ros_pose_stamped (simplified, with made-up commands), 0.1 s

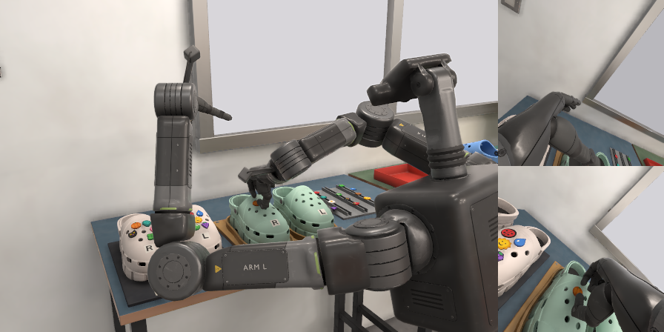R 527 121 120, 31 -14 -94, 92 -18 34, 7, tips 17 31 106, 18 63 108, 6 44 74, -10 40 66, -21 39 60. L 565 232 359, 21 -90 -38, -98 -21 -3, 96, tips 15 12 123, 21 -106 124, 4 -106 125, -13 -107 122, -28 -104 102. Base. Camera -279 761 509, 76 -58 -27, -61 -79 -3
right_pose: {position: {x: 0.5273, y: 0.1206, z: 0.1203}, orientation: {x: 0.765, y: 0.620, z: 0.079, w: 0.155}}
right_gripper: {position: 0.0068}
right_thumb: {thumb_x: 0.0173, thumb_y: 0.0314, thumb_z: 0.1064}
right_index: {index_x: 0.0177, index_y: 0.0628, index_z: 0.1080}
right_middle: {middle_x: 0.0062, middle_y: 0.0436, middle_z: 0.0739}
right_ring: {ring_x: -0.0097, ring_y: 0.0404, ring_z: 0.0656}
right_little: {little_x: -0.0214, little_y: 0.0393, little_z: 0.0597}
left_pose: {position: {x: 0.5648, y: 0.2320, z: 0.3586}, orientation: {x: 0.642, y: -0.528, z: 0.441, w: 0.339}}
left_gripper: {position: 0.0960}
left_thumb: {thumb_x: 0.0150, thumb_y: 0.0120, thumb_z: 0.1231}
left_index: {index_x: 0.0211, index_y: -0.1057, index_z: 0.1242}
left_middle: {middle_x: 0.0040, middle_y: -0.1062, middle_z: 0.1253}
left_ring: {ring_x: -0.0126, ring_y: -0.1069, ring_z: 0.1215}
left_little: {little_x: -0.0281, little_y: -0.1044, little_z: 0.1022}
base: {forward: 0.0000, left: 0.0000, turn_left: 0.000}

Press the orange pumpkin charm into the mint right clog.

right_pose: {position: {x: 0.5277, y: 0.1198, z: 0.1190}, orientation: {x: 0.765, y: 0.620, z: 0.079, w: 0.155}}
right_gripper: {position: 0.0037}
right_thumb: {thumb_x: 0.0173, thumb_y: 0.0319, thumb_z: 0.1064}
right_index: {index_x: 0.0187, index_y: 0.0578, index_z: 0.1080}
right_middle: {middle_x: 0.0062, middle_y: 0.0436, middle_z: 0.0734}
right_ring: {ring_x: -0.0097, ring_y: 0.0406, ring_z: 0.0656}
right_little: {little_x: -0.0207, little_y: 0.0389, little_z: 0.0590}
left_pose: {position: {x: 0.5650, y: 0.2321, z: 0.3585}, orientation: {x: 0.642, y: -0.528, z: 0.441, w: 0.339}}
base: {forward: 0.0001, left: 0.0002, turn_left: 0.000}
